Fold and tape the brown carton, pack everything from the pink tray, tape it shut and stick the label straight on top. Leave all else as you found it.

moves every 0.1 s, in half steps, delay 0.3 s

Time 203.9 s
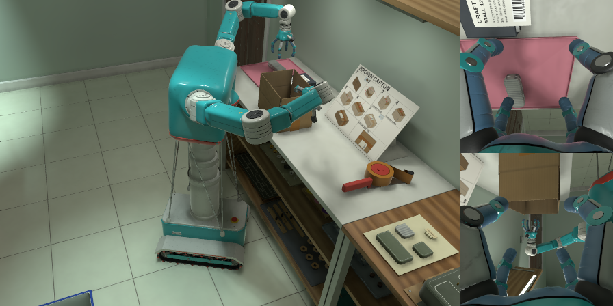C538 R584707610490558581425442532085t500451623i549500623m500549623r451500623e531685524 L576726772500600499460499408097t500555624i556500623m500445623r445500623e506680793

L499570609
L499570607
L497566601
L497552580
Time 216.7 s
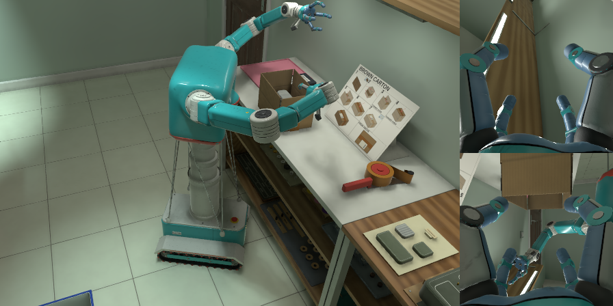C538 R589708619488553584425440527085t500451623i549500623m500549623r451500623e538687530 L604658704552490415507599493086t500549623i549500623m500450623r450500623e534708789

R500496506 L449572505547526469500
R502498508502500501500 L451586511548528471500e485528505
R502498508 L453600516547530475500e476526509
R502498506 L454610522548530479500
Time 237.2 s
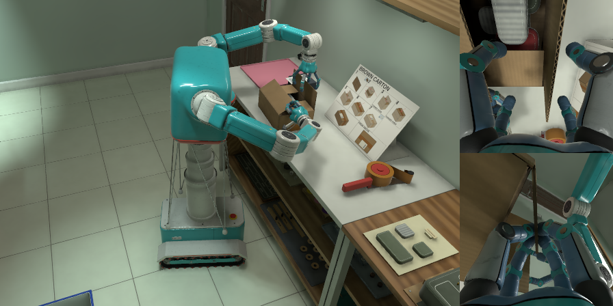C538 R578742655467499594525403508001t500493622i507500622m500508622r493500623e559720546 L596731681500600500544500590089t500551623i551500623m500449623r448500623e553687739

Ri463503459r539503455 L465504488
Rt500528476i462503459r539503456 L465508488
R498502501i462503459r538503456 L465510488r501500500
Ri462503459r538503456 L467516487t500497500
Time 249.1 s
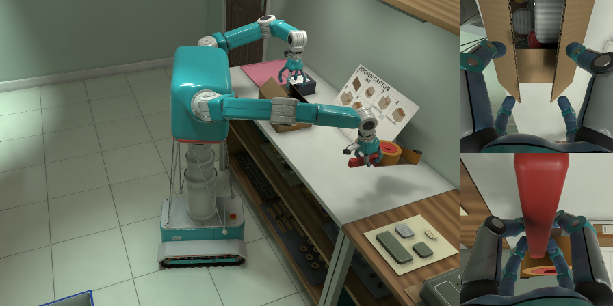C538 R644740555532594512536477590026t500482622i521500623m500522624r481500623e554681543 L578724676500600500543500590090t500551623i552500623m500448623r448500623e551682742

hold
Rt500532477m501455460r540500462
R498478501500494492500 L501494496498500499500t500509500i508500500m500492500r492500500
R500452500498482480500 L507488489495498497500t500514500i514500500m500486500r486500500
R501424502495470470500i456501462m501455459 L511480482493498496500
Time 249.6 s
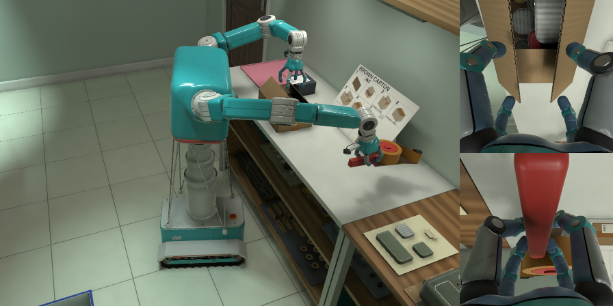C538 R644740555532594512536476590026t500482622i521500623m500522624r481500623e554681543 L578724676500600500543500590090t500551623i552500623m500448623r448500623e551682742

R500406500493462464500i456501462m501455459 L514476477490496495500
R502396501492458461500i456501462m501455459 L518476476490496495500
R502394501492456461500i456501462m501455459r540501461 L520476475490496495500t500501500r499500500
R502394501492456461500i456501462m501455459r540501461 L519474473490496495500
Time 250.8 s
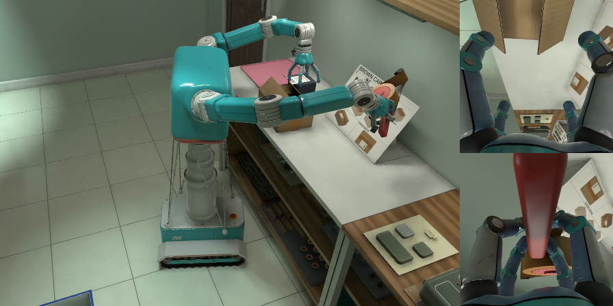C538 R647687556568560542446503584026t500482622i521500623m500522623r481500623e541673531 L591712661510597480537515592118t500566623i566500623m500435623r434500623e552680733

R497476505465468469500t501532477i456501462m502455459r540501461 L519474473490496495500
R497474505465468469500t501532477i456501462m502455459r540501461 L519474473489496493500
R498474507464470469500t501532477i456501462m502455459r540501461 L518474476488496493500
R498476507464470469500t501532477i456501462m502455459r540501461 L518476476488498495500
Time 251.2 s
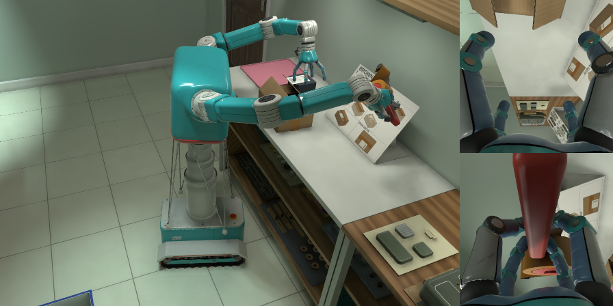C538 R648680558571554544431542559027t500482622i521500623m500522623r481500623e541674530 L596706654515595472535522591118t500566623i566500623m500435623r434500623e552679729

R498476507465468469500i456501463m502455459r540501461 L517476474490498495500
R497478505465470469500i456501463m502455459r540501461 L519476473489496493500
R496480507463472467500t501532478i456501463m502455459r540501461e498494499 L519474473489494493500
R497480509461474468500t501532478i456501463m502455459r540501461e496496499 L517474474488496493500
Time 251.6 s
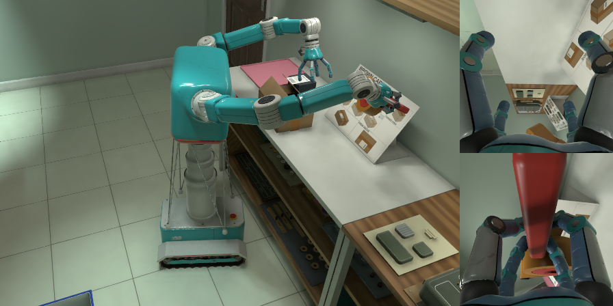C538 R648676559573551546433568530027t500482623i521500623m500522623r481500623e541674531 L600702649519592465534527590118t500566623i566500623m500435623r434500623e553678725

R495480510461474468500t501532478i456501463m502455459r540501461 L518474476488496495500
R497484509461476468500i456501463m502455459r540501461 L520476475490496495500e497492478
R497486509462476465500i456501463m502455459r540501461 L519476473489496493500e496490480
R495484510460474466500t501532478i456501463m502455459r540501461 L517476474488496493500
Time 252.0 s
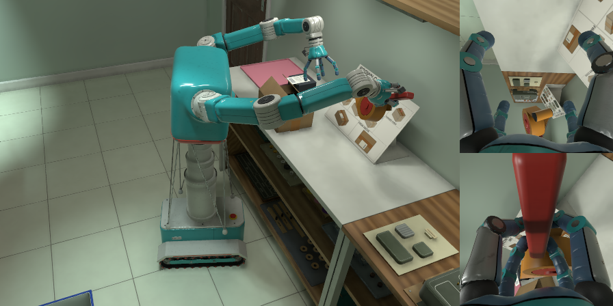C538 R648673561575546547453588489027t500482623i521500623m500522623r481500623e541674530 L605697643525587457532534588118t500566623i566500623m500435623r434500623e553677720

R495484510461474468500t501532478i456501463m502455459r540501461 L517476474488496495500
R495484512461476468500t501532478i456501463m502455459r540501461 L520474475490496495500
R495486510460476466500t501532478i456501463m502455459r540501461 L519474473489496493500
R496484507464478469500t501531478i456501463m502455459r540501461 L514476477489496493500
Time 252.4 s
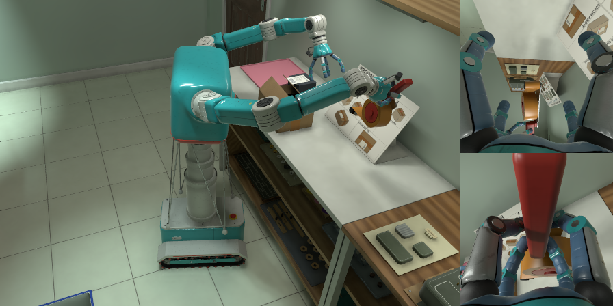C538 R648670563577541548481588456027t500482623i521500623m500522623r481500623e540676529 L610692637530582451531540586118t500566623i566500623m500435623r434500623e552676715

R495488506472484477500t501531478i456501463m502455459r540501461 L510482484493498496500
R497490505483490486500t501531478i456501463m502455459r540501461 L506490492495498497500
Rt501531478i456501463m502455459r540501461 L501494496
R496494501499498498500t501531478i456501463m502455459r540501461
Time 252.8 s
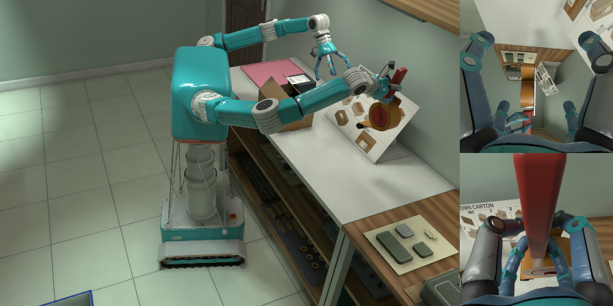C538 R648668565578537550506575434027t500482623i521500623m500522623r481500623e540677528 L614688632534578447531545584118t500566623i566500623m500435623r434500623e551675710

Rt501531478i456501462m502455458r540501461
Rt501531478i456501462m502455458r540501461
Rt501531478i456502462m503455458r540501461
Rt501531478i456502462m503455458r540501461
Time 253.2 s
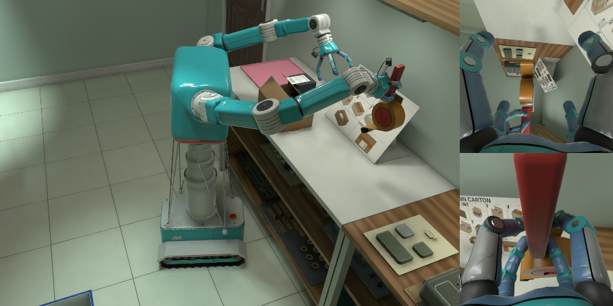C538 R648668565578536551512572431027t500482623i521500623m500522623r481500623e540677528 L615687631535576446530546584118t500566623i566500623m500435623r434500623e551675709

R494494500i456502463m503455459r540501461 L496496501
Rt501531479i456502463m503455459r540501461 L494496502
Rt501531479i456502463m503455459r540502461
Rt501531478i456502462m503455458r540502461
Rt501531478i456502462m503455458r540502461
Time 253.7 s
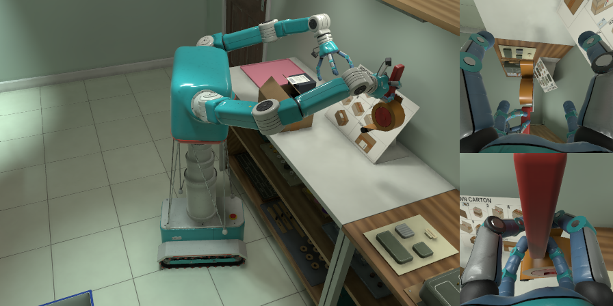C538 R648668565578536551512572431027t500482623i521500623m500522623r481500623e540677528 L614687631535577446530546584118t500566623i566500623m500435623r434500623e551675710

Rt501531479i456502463m503455459r540502461
Rt501531479i456502463m503455458r540502461 B499500496
Rt501531479i456502463m503455458r540502461 B496500488
Rt501531479i456502463m503455458r540502461 B494500477
R491492497t501531479i456502463m503455458r540502461 L493494498 B492499468
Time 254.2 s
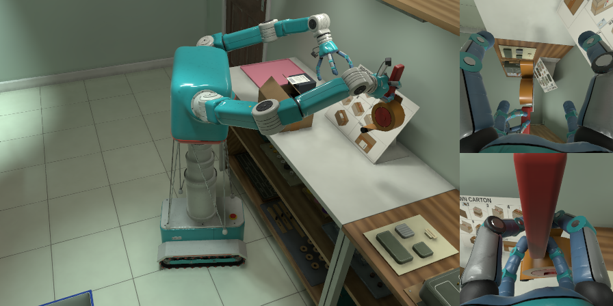C538 R648668565578536551511572431027t500482623i521500623m500522623r481500623e540677528 L614687631534577446531546584118t500566623i566500623m500435623r434500623e551675710

R495494497t501531479i456502463m503455458r540502461 L497496497 B490498460
R498496499t501531479i456502463m503455458r540502461 B487497452
Rt501531479i456502463m503455458r540502461 B485496443
R494494500t501531479i456502463m503455458r540502461 L494494500 B483495433
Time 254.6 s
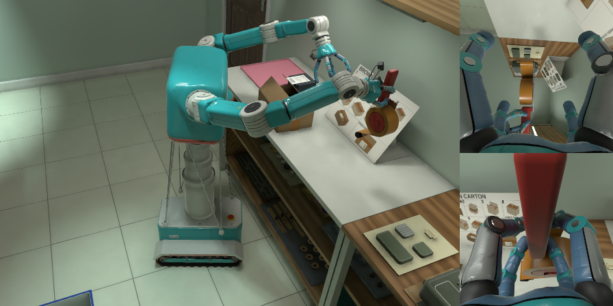C538 R634668549583536543505572431027t500482623i521500623m500522623r481500623e526677524 L607687618529577443539546580118t500566623i566500623m500435623r434500623e552675704

R493494498t501531479i456502463m503455458r540502461 L496496499500502500500 B482493423
R496496499498500501500t501531479i456502463m503455458r540502461 B480492411
R495494497t501531479i456502463m503455458r540502461 L498496499 B480491401
Rt501531479i456502463m503455458r540502461 L495496497 B480488396
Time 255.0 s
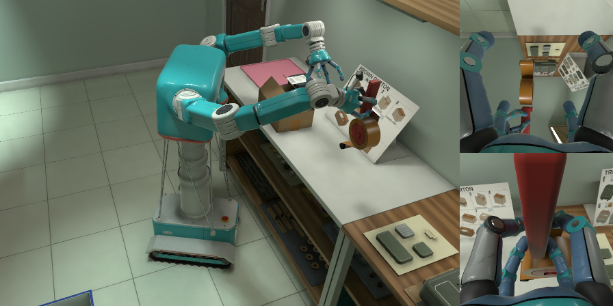C538 R614668531587536533496572430027t500482623i521500623m500522623r481500623e501678519 L596687603521577439549546575118t500566623i566500623m500435623r434500623e551675693

Rt501531479i456502463m503455458r540502461 B480486395
R499496502t501530479i456502463m503455458r540502461 B479484392
R496494499t501530480i456502463m503455458r540502461 B479482392
Rt501530480i456502463m503455458r540502461 B480479395
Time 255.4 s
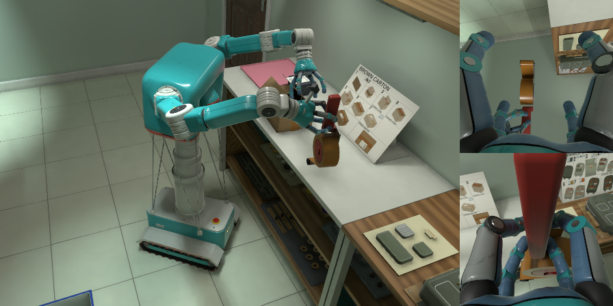C538 R575668505592537512480571433027t500482623i521500623m500522623r481500623e462677518 L573687579507577436564546562118t500566623i566500623m500435623r434500623e550675677

Rt501530480i456502463m503455458r540502461 B480477395
Rt501530480i456502463m503455458r540502461 B480474397
Rt501530480i456502463m503455458r540502461 B481472403
Rt501530480i456502463m503455458r540502461 B482469409
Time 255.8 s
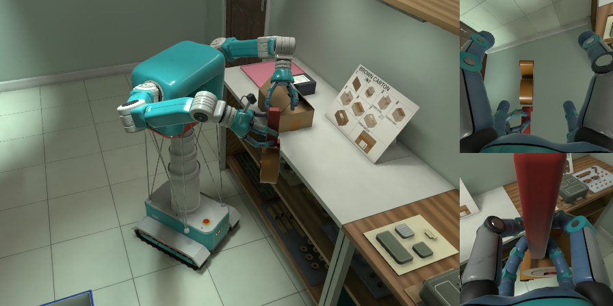C538 R529668487592537490465571439027t500482623i521500623m500522623r481500623e423677526 L545687559492577436577546545118t500566623i566500623m500435623r434500623e546675659

Rt501530480i456502463m503455458r540502461 B483466413
R500496500t501530480i456502463m503455458r540502461 B485464419
Rt501530480i456502463m503455458r540502461 B486462427
R505496503t501530480i456502463m503455458r540502461 B487460434
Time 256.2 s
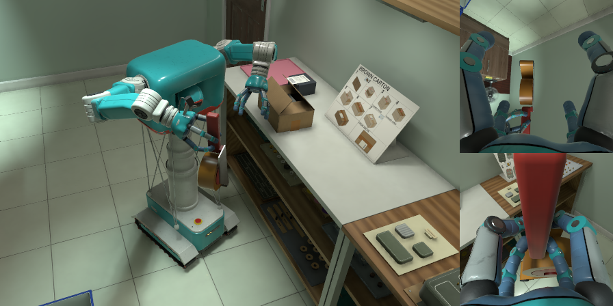C538 R486668479588537470453571448027t500482623i521500623m500522623r481500623e393677539 L517687547478577440585546527118t500566623i566500623m500435623r434500623e540675646

Rt501530480i456502463m503455458r540502461 B489459442
Rt501530480i456502463m503455458r540502461 L499496502 B492457452
Rt501530480i456502463m503455458r540502461 B494455471
R502498499t501530480i456502463m503455458r540502461 L502498499 B495453494
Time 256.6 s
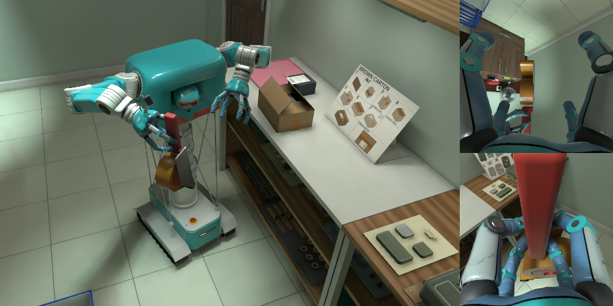C538 R460668479584537459446571455027t500482623i521500623m500522623r481500623e376677551 L500687541471577443588546516118t500566623i566500623m500435623r434500623e535675637

R514496504t501530480i457502463m503455458r540502462 L509496503500498500500 B490452503
R504492507t501530480i457502463m503455458r540502462 L504494507 B483452503
R497490509t501530480i457502463m503455457r540502461 B474455482
Rt501530480i457502463m503455458r540502462 L487494506 B467457476
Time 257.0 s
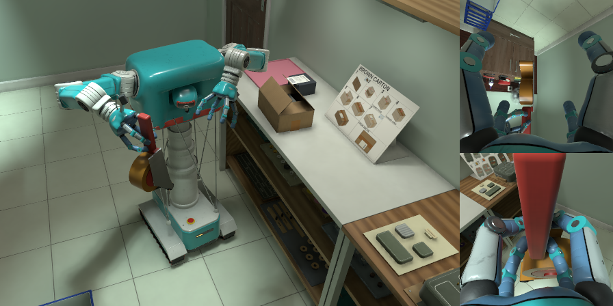C538 R462669479584537460447571454027t500482623i521500623m500522623r481500623e373677553 L501688542471577443587546517118t500566623i566500623m500435623r434500623e534675636

Rt501530480i457502463m503455458r540502462 B461458476
R501494504t501530480i457502463m503455458r540502462 B455458476
Rt501530480i457502463m503455457r540502461 B448459476
Rt501530480i457502463m503455457r540502461 B443460475
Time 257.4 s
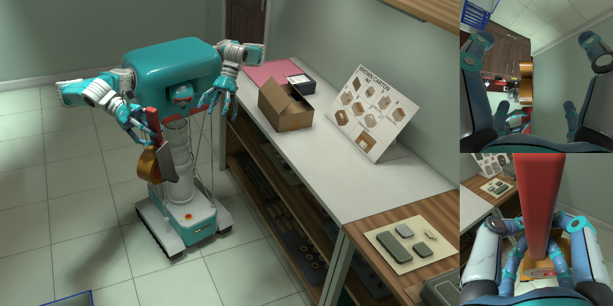C538 R454668490584537460447571454027t500482623i521500623m500522623r481500623e367677562 L493687553472577443587546518118t500566623i566500623m500435623r434500623e528675646

Rt501530480i457502463m503455457r540502461 B438462475
Rt501530480i457502463m504455457r540502461 B433463475
Rt501530480i457502463m504455457r540502461 B430464475
Rt501530480i457502463m504455457r540502461 B427465475
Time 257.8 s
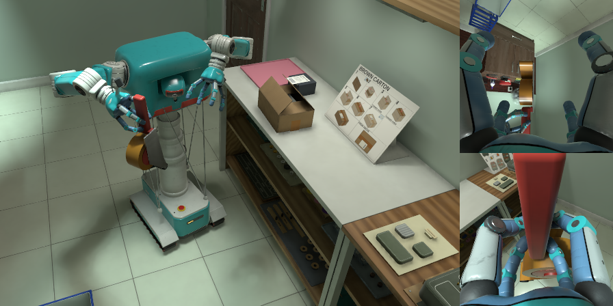C538 R440668509584537460447571454027t500482623i521500623m500522623r481500623e354677580 L479687572472577443587545518118t500566623i566500623m500435623r434500623e514675665

Rt501530480i457502463m504455457r540502461 B425467475
Rt501530480i457502463m504455457r540502461 B423468474
Rt501530480i457502463m504455457r540502461 B422470474
R497494505t501530481i457502464m504455458r540502462 B423471474
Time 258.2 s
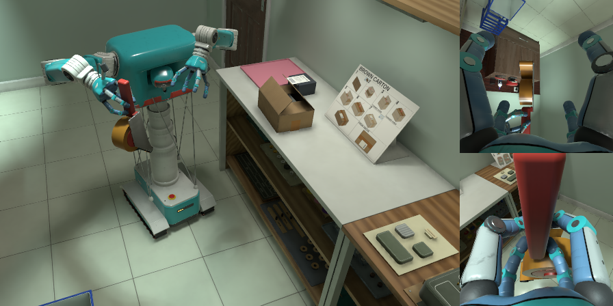C538 R424668530584537460447571454027t500482623i521500623m500522623r481500623e337677603 L463687593472577443587545518118t500566623i566500623m500435623r434500623e497675688

Rt501530481i457502464m504455458r540502462 B424472474
Rt501530480i457502463m504455457r540502461 B425474474
Rt501530480i457502463m504455457r540502461 B428475474
Rt501530480i457502463m504455457r540502461 B432476474
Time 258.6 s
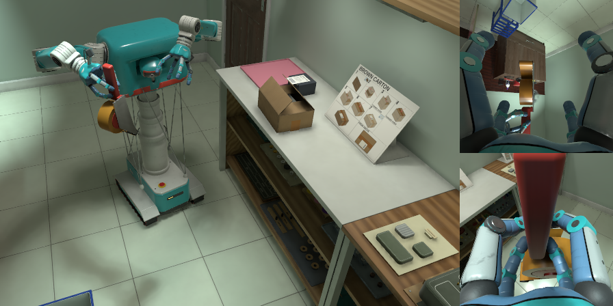C538 R404668558584537460447571454027t500482623i521500623m500522623r481500623e319677628 L443687621472577443587545518118t500566623i566500623m500435623r434500623e479675713

Rt501530480i457502463m504455457r540502461 B435477474
Rt501530481i457502464m504455458r540502462 B440478474
Rt501530481i457502464m504455458r540502462 B447479473
Rt501530481i457502464m504455458r540502462 B453480473
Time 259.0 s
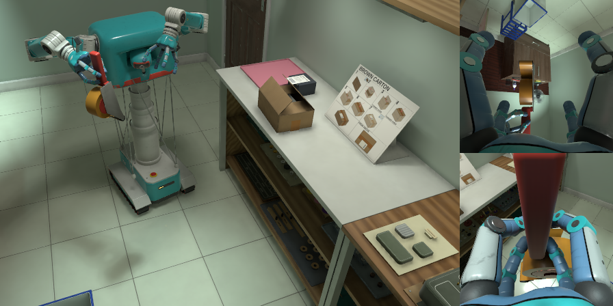C538 R388668580584537460447571454027t500482623i521500623m500522623r481500623e302677650 L427687643472577443587545518118t500566623i566500623m500435623r434500623e462675735

Rt501530480i457502463m504455457r540502461 B459481473
Rt501530480i457502463m504455457r540502461 B466481473
Rt501530481i457502464m504455458r540502462 L501496502 B473481473
Rt501530481i457502464m504455458r539502462 B480482473
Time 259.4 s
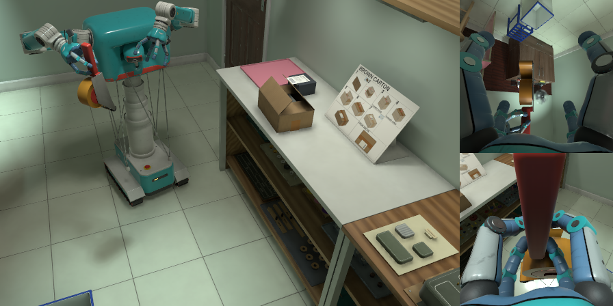C538 R378668593584537460447571454027t500482623i521500623m500522623r481500623e291677666 L417687656472577443587545518118t500566623i566500623m500435623r434500623e451675750

Rt501530481i457502464m504455458r539502462
Rt501530481i457502464m504455458r539502462 B497481480
R496496499t501530480i457502463m504455457r539502462 B504480503
R509498502t501530480i457502463m504455457r539502462 L505498503 B511479527
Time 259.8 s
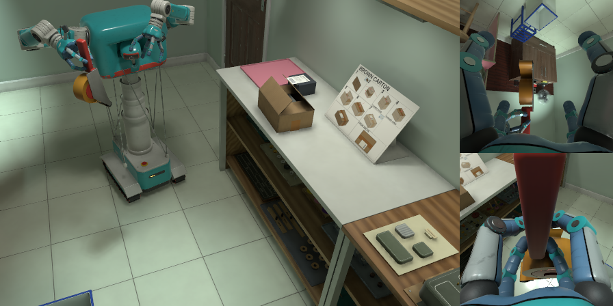C538 R366668598582537456445571457027t500482623i521500623m500522623r481500623e284677674 L408687659469577444588545514118t500566623i566500623m500435623r434500623e446675753

R509496502t501530480i457502463m504455457r539502462 B517480550
R507496502t501530480i457502463m504455457r539502462 L507498502 B523481566
R503494503t501530480i457502463m504455457r539502462 B529484577
R504496501t501529480i457502463m504455457r539502462 B535487586
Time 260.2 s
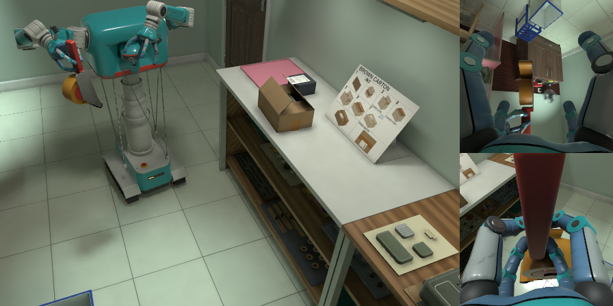C538 R371668593582537457445571456027t500482623i521500623m500522623r481500622e287677669 L412687655470577444588545515118t500566623i566500623m500435623r434500623e450675748

R506498500t501529480i457502463m504455457r539502462 B539490593
Rt501529481i457502464m504455458r539502463 L502498501 B543493598
Rt501529481i457502463m504455457r539502462 L501496504 B546498601
R501494502t501529481i457502463m504455457r539502462 B549502604
